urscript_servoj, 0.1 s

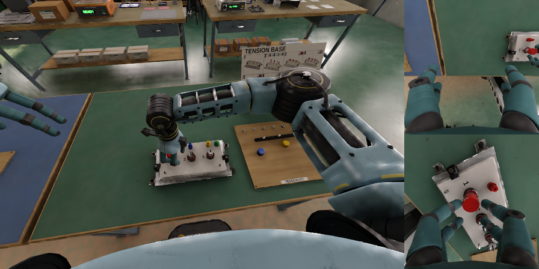R joints 89 8 -98 96 -92 82 -69, 382 56 95, 0 0 -100, 92 -38 0, 32, tips 19 -24 131, 19 24 131, -19 24 131, -19 -24 131. L joints 107 80 -78 113 -75 115 -53, 378 362 310, 0 0 -100, 0 -100 0, 112, tips 19 66 131, 19 -66 131, -19 -66 131, -19 66 131. Torso joints 689. Base. Camera 125 -8 570, 57 -8 -82, -13 -99 0
servoj([1.5576, 0.1364, -1.7157, 1.6840, -1.6045, 1.4274, -1.1975]) # right
rq_move(181) # right
set_thumb([0.019, -0.024, 0.131]) # right
set_index([0.019, 0.024, 0.131]) # right
set_middle([-0.019, 0.024, 0.131]) # right
set_ring([-0.019, -0.024, 0.131]) # right
servoj([1.8755, 1.3929, -1.3686, 1.9685, -1.3096, 2.0076, -0.9315]) # left
rq_move(0) # left
set_thumb([0.019, 0.066, 0.131]) # left
set_index([0.019, -0.066, 0.131]) # left
set_middle([-0.019, -0.066, 0.131]) # left
set_ring([-0.019, 0.066, 0.131]) # left
set_torso([0.689])
set_base([0.000, 0.000, 0.0000])

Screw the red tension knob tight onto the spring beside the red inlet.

servoj([1.5605, 0.1343, -1.7164, 1.6464, -1.5964, 1.4254, -1.8443]) # right
rq_move(182) # right
set_base([0.000, 0.000, 0.0001])
